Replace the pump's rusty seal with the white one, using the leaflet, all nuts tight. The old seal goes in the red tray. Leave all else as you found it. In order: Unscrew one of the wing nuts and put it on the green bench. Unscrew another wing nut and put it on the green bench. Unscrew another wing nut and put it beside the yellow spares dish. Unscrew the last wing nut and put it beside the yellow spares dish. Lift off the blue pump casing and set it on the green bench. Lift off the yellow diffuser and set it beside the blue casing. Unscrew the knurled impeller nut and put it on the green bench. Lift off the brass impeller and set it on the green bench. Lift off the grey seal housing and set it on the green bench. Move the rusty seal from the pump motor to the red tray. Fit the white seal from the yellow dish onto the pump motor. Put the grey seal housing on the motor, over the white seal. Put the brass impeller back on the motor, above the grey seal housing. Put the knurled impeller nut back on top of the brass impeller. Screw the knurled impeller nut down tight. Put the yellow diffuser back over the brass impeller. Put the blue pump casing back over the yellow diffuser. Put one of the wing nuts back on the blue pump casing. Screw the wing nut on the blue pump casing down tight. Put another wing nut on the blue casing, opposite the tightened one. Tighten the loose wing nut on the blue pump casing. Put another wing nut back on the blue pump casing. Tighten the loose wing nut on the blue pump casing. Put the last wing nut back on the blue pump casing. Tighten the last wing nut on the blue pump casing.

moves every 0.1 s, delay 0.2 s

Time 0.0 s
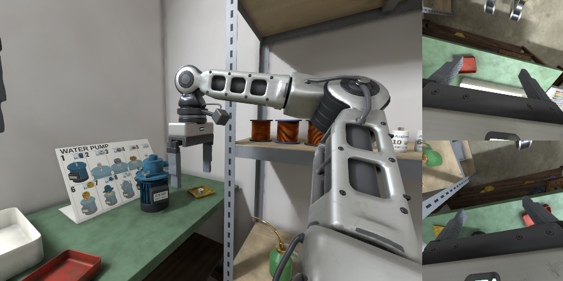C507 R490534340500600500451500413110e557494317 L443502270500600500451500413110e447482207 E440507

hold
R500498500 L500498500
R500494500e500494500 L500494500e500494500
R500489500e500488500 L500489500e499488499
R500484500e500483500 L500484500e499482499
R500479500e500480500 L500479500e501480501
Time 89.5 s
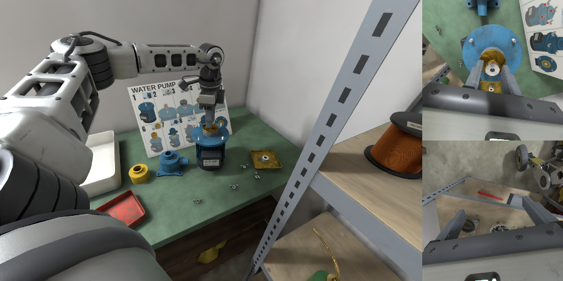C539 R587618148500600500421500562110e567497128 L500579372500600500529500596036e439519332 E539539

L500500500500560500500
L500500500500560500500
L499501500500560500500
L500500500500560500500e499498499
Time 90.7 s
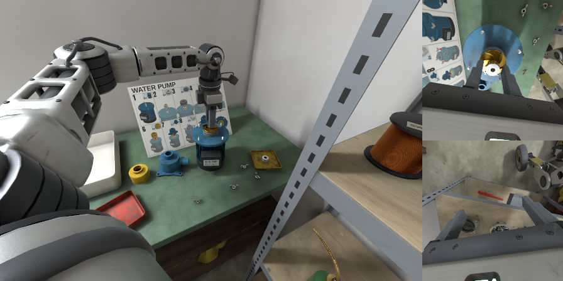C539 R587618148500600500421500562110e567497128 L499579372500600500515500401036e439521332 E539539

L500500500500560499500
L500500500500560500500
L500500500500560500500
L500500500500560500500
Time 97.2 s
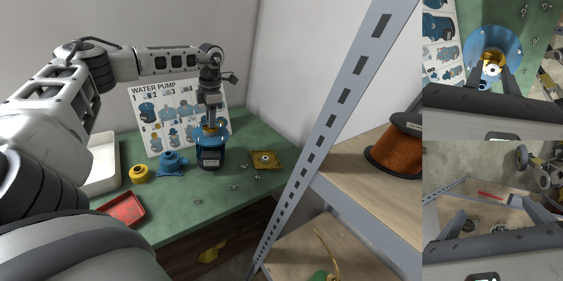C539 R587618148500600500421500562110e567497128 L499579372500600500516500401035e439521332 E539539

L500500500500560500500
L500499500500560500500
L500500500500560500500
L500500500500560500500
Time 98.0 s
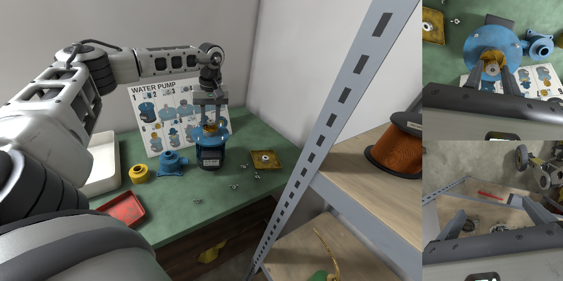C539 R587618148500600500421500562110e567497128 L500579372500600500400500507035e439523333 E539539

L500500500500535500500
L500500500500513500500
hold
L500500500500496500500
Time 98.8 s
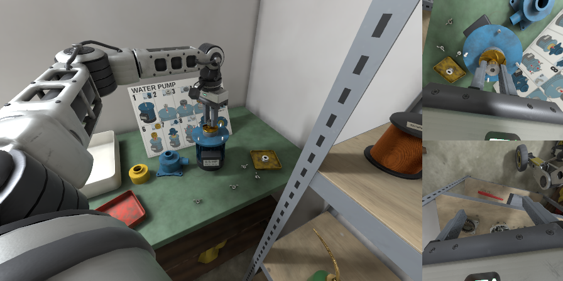C539 R587618148500600500421500562110e567497128 L500579372500600500422500563024e439523333 E539539

L500500500500440500500
L500500500500440500500
L500500500500440500500
L500500500500440500500e501496500
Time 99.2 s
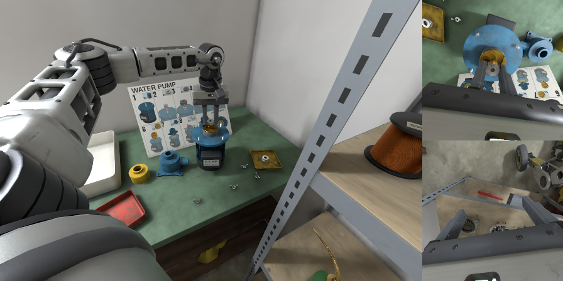C539 R587618148500600500421500562110e567497128 L500579372500600500402500480024e439522332 E539539

L500500500500440500500
L500500500500440500500
L500500500500440500500
L500500500500440500500
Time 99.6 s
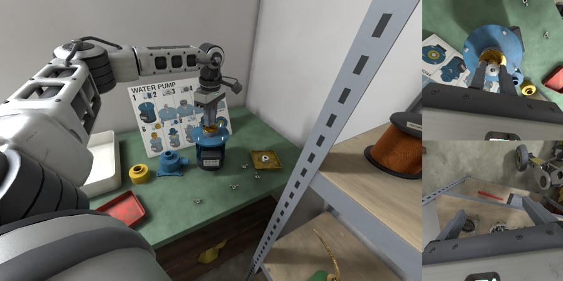C539 R587618148500600500421500562110e567497128 L500579372500600500454500411024e439521332 E539539

L500500500500440500500e499497499
L500500500500440500500
L500500500500440500500
L500500500500440500500
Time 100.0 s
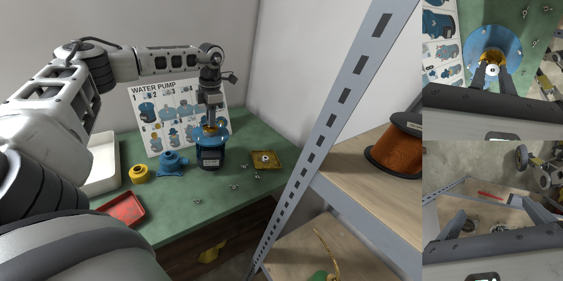C539 R587618148500600500421500562110e567497128 L499579372500600500541500409024e439521332 E539539

L500500500500440500500
L500500500500439500500e499497499
L500500500500439500500
L500500500500440500500
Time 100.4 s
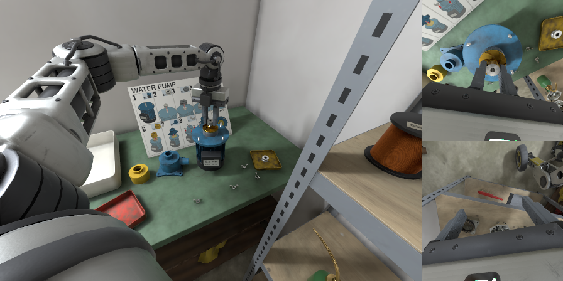C539 R587618148500600500421500562110e567497128 L500579372500600500597500475024e439521332 E539539

L500500500500440500500e501497500
L500500500500440500500
L500500500500440500500
L500500500500440500500
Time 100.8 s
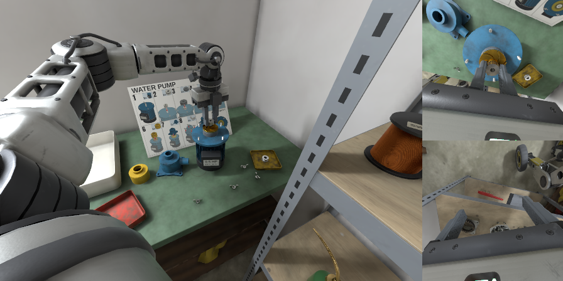C539 R587618148500600500421500562110e567497128 L500579372500600500580500560024e439519332 E539539

L500500500500440500500e501496500
L500500500500444500500
L500500500500465500500
L500500500500487500500
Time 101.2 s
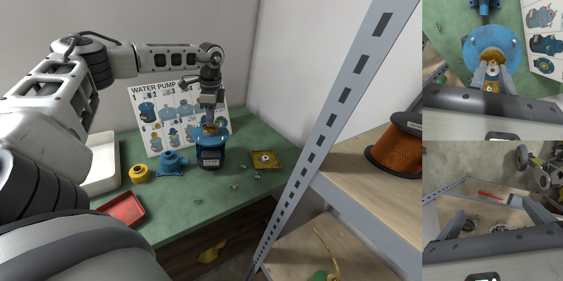C539 R587618148500600500421500562110e567497128 L500579372500600500503500600024e439519332 E539539

hold
hold
hold
hold
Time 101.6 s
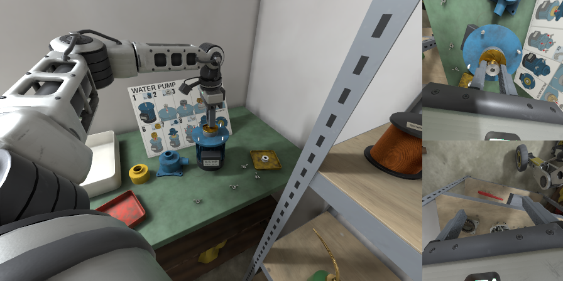C539 R587618148500600500421500562110e567497128 L500579372500600500472500596024e440518332 E539539

hold
hold
L500501500
hold
hold
L500501500500500500511
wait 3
L500499500500513500500
L500499500500537500500
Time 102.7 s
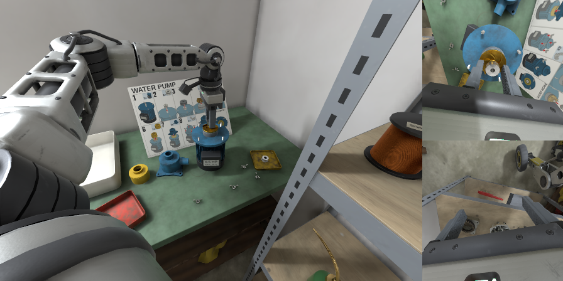C539 R587618148500600500421500562110e567497128 L500579372500600500472500596035e440518332 E539539

L500500500500554500500
L500500500500559500500
L500500500500559500500e501498500
L500500500500559500500
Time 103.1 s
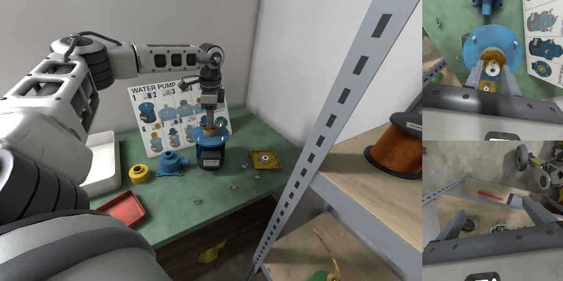C539 R587618148500600500421500562110e567497128 L499579372500600500518500598035e439519332 E539539

L500500500500559500500
L499500500500559500500
L500500500500559500500
L500500500500560500500
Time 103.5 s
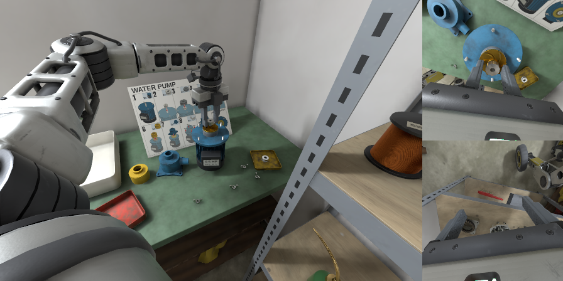C539 R587618148500600500421500562110e567497128 L499579372500600500587500549035e439519332 E539539

L500500500500560500500
L500500500500559500500e499498499
L500500500500559499500
L501500500500559499500
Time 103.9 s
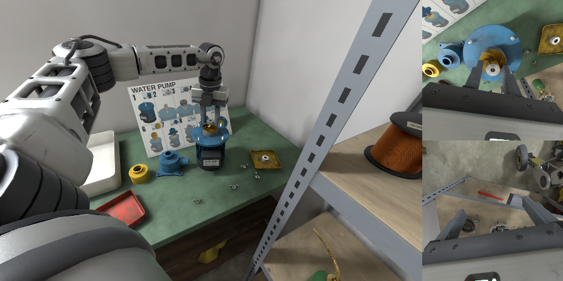C539 R587618148500600500421500562110e567497128 L499579372500600500593500463035e439521332 E539539

L500500500500559500500
L500500500500559500500
L500500500500560500500
L500500500500560500500e500500500
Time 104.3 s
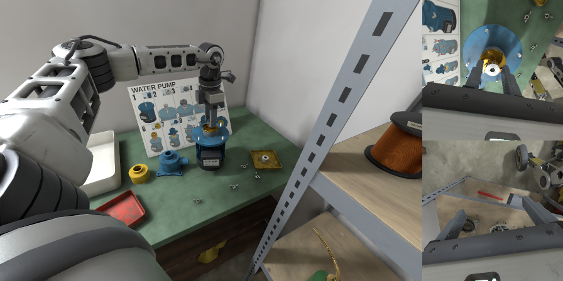C539 R587618148500600500421500562110e567496128 L499579372500600500530500405035e439521332 E539539

L500500500500559500500
L500500500500559500500
L500500500500546500465
L500500500500522500500
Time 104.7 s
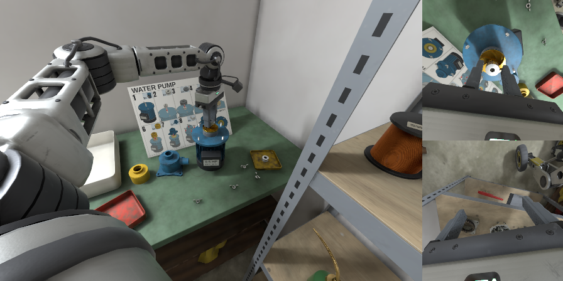C539 R587618148500600500421500562110e567497128 L500579372500600500445500417035e439522332 E539539

L500500500500506500500
hold
L500500500500486500500
L500500500500463500500e501496500
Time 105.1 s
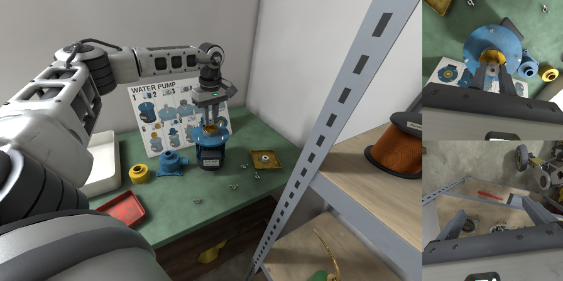C539 R587618148500600500421500562110e567497128 L500579372500600500415500447024e439522332 E539539

L500500500500447500500
L500499500500441500500
L500499500500440500500
L500499500500441500500
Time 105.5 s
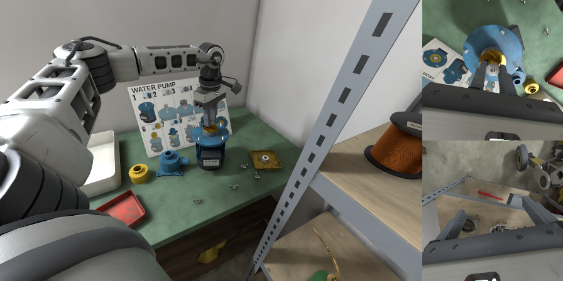C539 R587618148500600500421500562110e567497128 L500579372500600500448500414024e439521332 E539539

L500499500500441500500e501496500
L500499500500441500500
L500498500500441500500
L500498500500440500500
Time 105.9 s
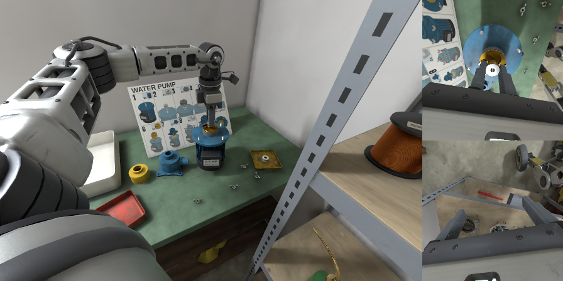C539 R587618148500600500421500562110e567497128 L500579372500600500534500406024e439521332 E539539

L500498500500440500500
L500498500500441500500e501496500
L500498500500441500500
L500497500500441500500
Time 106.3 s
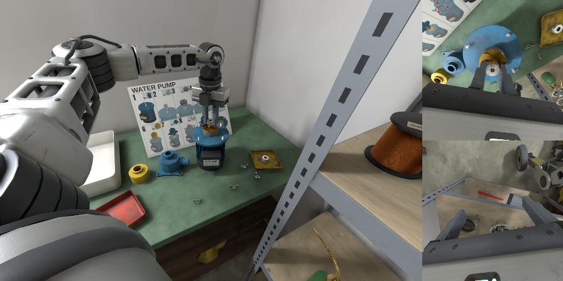C539 R587618148500600500421500562110e567497128 L500579372500600500594500467024e439521332 E539539

L500497500500441500500
L500497500500440500500e500495499
L500497500500440500500
L500497500500441500500
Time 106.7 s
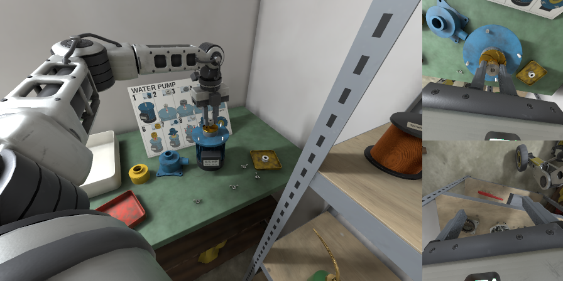C539 R587618148500600500421500562110e567497128 L499579372500600500586500552024e439520332 E539539

L500496500500441500500
L500496500500440500500
L500497500500454500500
L500501499499478500500
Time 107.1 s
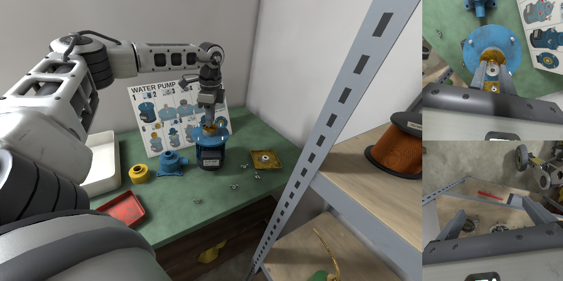C539 R587618148500600500421500562110e567497128 L500578372500600500514500599024e439519332 E539539

L499501500499494500500
L499501500
hold
hold
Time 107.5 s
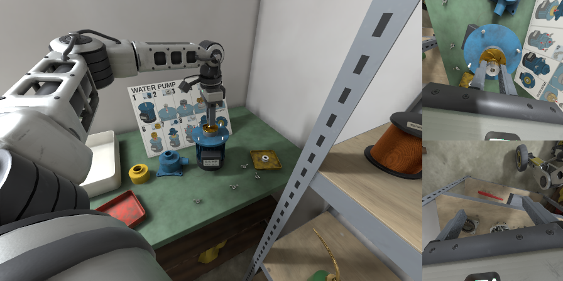C539 R587618148500600500421500562110e567497128 L500577372500600500472500596024e439518332 E539539

L500496500
L502491498500502500500
L510488491500514500500e505492500
L521490483501528500500
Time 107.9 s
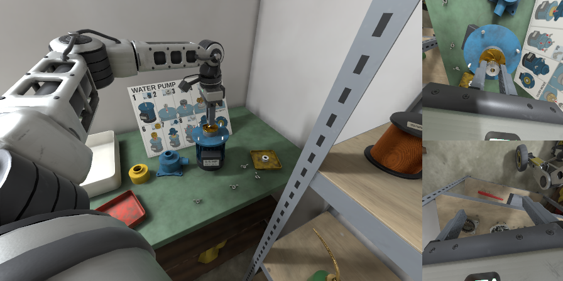C539 R587618148500600500421500562110e567497128 L499576372500600500472501596024e439518332 E539539

L533505473501542500500
L541524467500551500500
L541539467499555500500
L537547470500556500500
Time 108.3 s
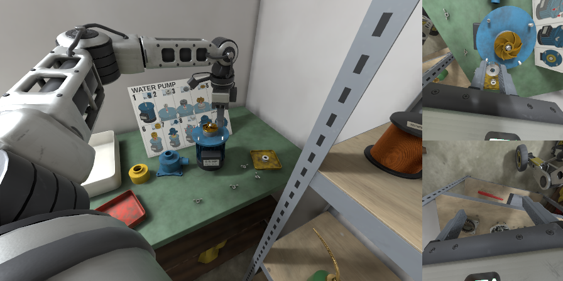C539 R587618149500600500421500562110e567497128 L510576363500600500520500598024e443516333 E539539

L531553474500556500500e528518504
L525557479500555499500e528522503
L518560486500554499500e523527500
L510559491500549499500e517527499
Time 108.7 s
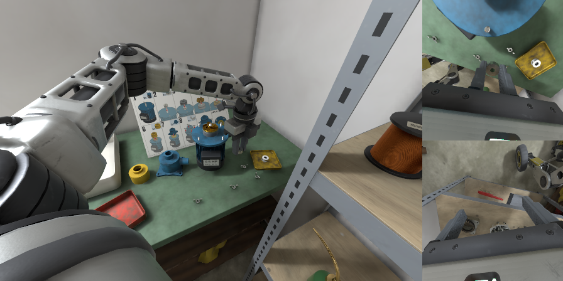C539 R587618148500600500421500562110e567497128 L526597351499600500586501550024e456523335 E539539

L504549497500530499500
L501537500
L499525501501501500500
L499514501
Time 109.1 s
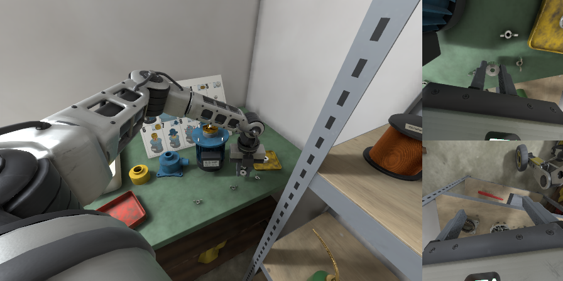C539 R587619148500600500421500562110e567497128 L530621348500600499600500496024e465535335 E539539

L500506501
L500502500500500500520
hold
hold
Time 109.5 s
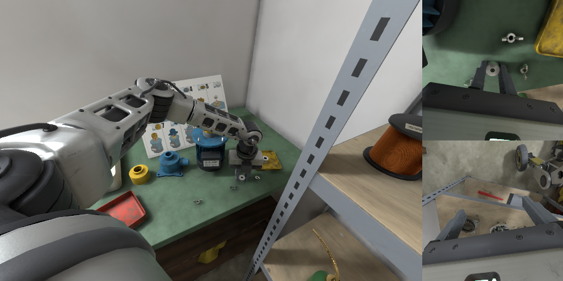C539 R587619148500600500421500562110e567498128 L530627348500600500600500496027e467539335 E539539

hold
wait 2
L500479500
L500458500
L499446501500502500500
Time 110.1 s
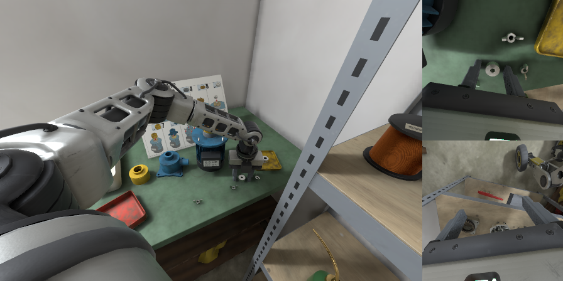C539 R587619148500600500421500562110e567497128 L529626348500600500600500496044e467539335 E539539

L497445503500504500500
L493445506500505500500
L489445508499505500500
L484447513499505500500
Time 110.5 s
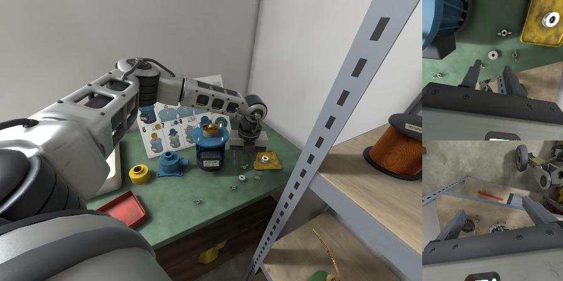C539 R587619148500600500421500562110e567497128 L529603349500600501600500492044e461529336 E539539

L478451518500505501532e480479496
L472458524500504501500e478483495
L466464528500504500500e476488495
L461475532500505500500
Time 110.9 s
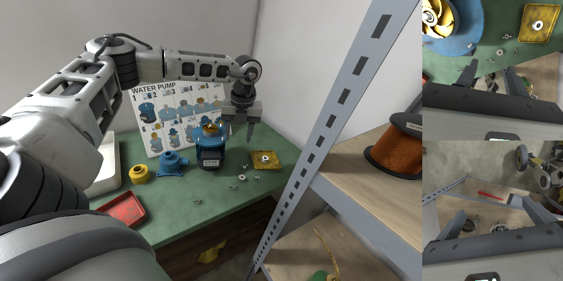C539 R587618148500600500421500562110e567496128 L521580355500600500599500484071e453519335 E539539

L459487533500505501500
L466499527500504501500
L477507519500503500500
L488511510
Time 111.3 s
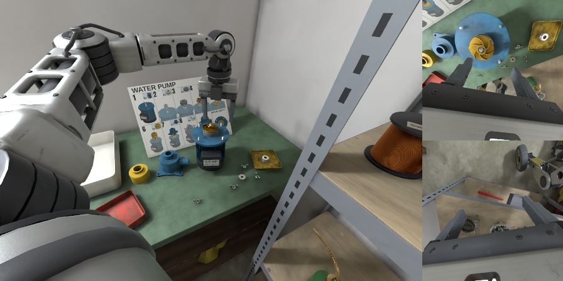C539 R587618148500600500421500562110e567497128 L504571368500600500597500478076e442516332 E539539

L496510504
L500506501
hold
hold
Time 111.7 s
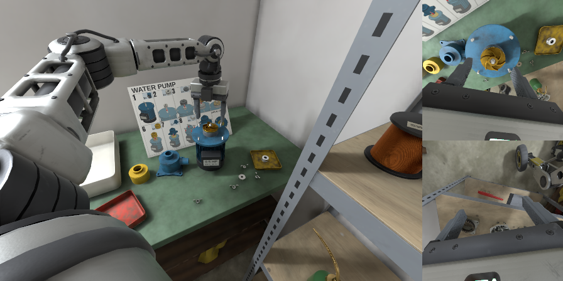C539 R587618148500600500421500562110e567497128 L499575372500600500597500476076e439519332 E539539

L500511499
L500522499
L500523500
L500516500
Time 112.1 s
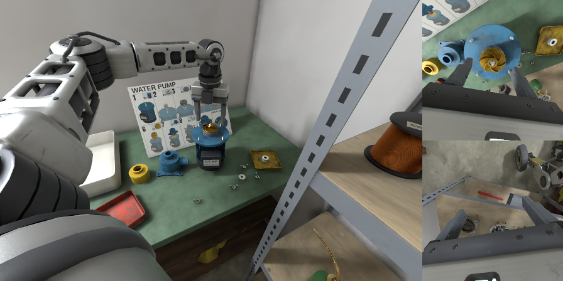C539 R587618148500600500421500562110e567497128 L499578372500600500597500476076e439519332 E539539

hold
L500502500
hold
L500500500500500500460
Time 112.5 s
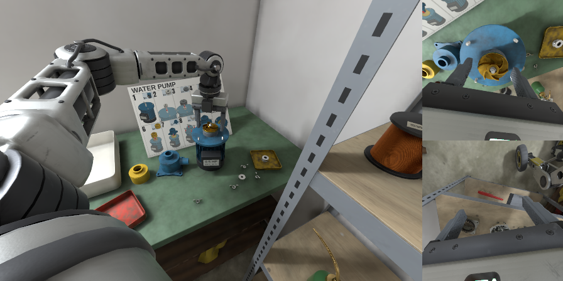C539 R587618148500600500421500562110e567497128 L499584372500600500597500476076e439522332 E539539

L500500500500500500460
L500500500500500500460
L500500500500500500490
L500500500500500500490
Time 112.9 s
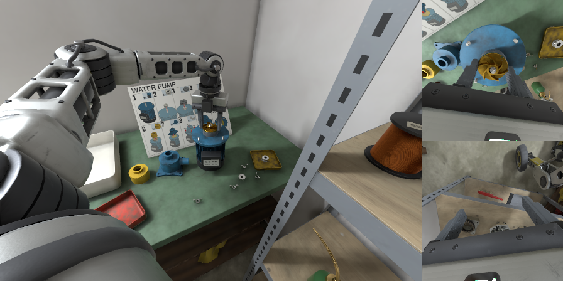C539 R587618148500600500421500562110e567497128 L499584372500600500597500476055e439522332 E539539

L500500500500500500490
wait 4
L501485500
L501471498500501500500
L502469487500504500500
L502479472500508500500
L504496458500511500500
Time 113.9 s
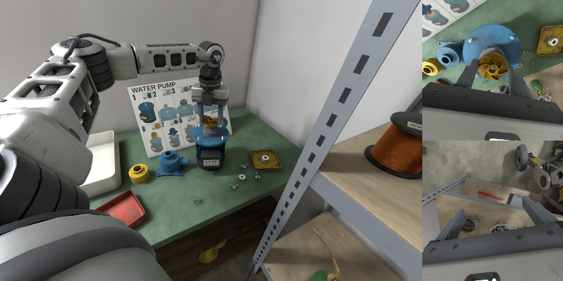C539 R587618148500600500421500562110e567497128 L500576371500600500597500475055e439520332 E539539

L505514448500513500500e485501495
L505531448499515500500
L505542453499515500500
L504551461499514500500
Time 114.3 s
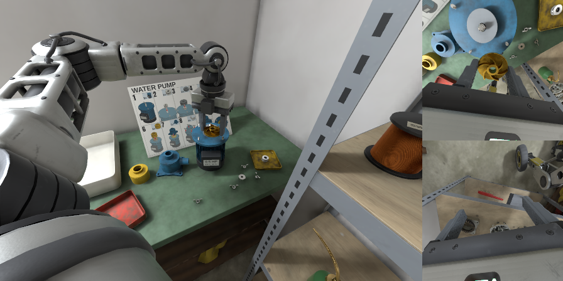C539 R587618148500600500421500562110e567497128 L502577352500600501591500458055e433519330 E539539

L503555469500514500500
L502558477500515500500
L502559483500515500500e513517505
L501556490500513499500e514517504
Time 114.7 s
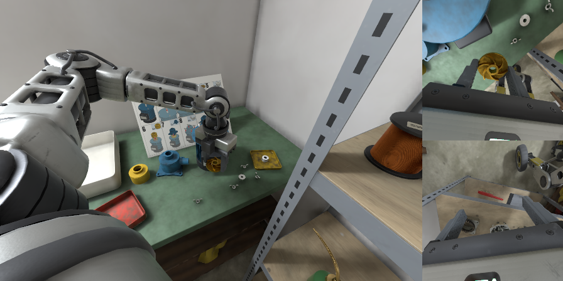C539 R587618148500600500421500562110e567497128 L503600336500600500580500439055e433525331 E539539

L500549495500511499500e514518503
L500535498500507500500e510514502
L500521500e506509501
L500509501e504502501
